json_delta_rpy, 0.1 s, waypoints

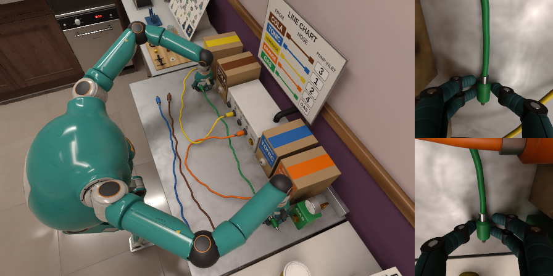R 596 -437 19, 3 -20 -98, 100 1 3, 21, tips 0 -19 146, 12 20 147, -12 16 147. L 585 294 19, 0 20 -98, -100 -2 0, 21, tips 0 19 146, 12 -20 146, -12 -18 147. Base. Camera 263 -603 995, 20 51 -83, 93 -36 0

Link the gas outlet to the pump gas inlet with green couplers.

{"right": {"position": {"x": -2.1, "y": -0.3, "z": -5.3}, "rotation": {"roll": -0.5, "pitch": 1.4, "yaw": 0.1}, "thumb": {"thumb_x": 0.0, "thumb_y": -1.1, "thumb_z": -1.1}, "index": {"index_x": 0.0, "index_y": -4.2, "index_z": 0.2}, "middle": {"middle_x": 0.0, "middle_y": 1.2, "middle_z": -1.2}}, "left": {"position": {"x": -1.4, "y": -0.1, "z": -4.4}, "rotation": {"roll": 0.3, "pitch": 0.5, "yaw": -0.2}, "grip": 0.04, "thumb": {"thumb_x": 0.0, "thumb_y": -1.1, "thumb_z": 0.0}, "index": {"index_x": 0.0, "index_y": 3.1, "index_z": -0.1}, "middle": {"middle_x": 0.0, "middle_y": 3.5, "middle_z": 0.0}}, "base": {"forward": -0.2, "left": -0.1, "turn_left": 0.0}}
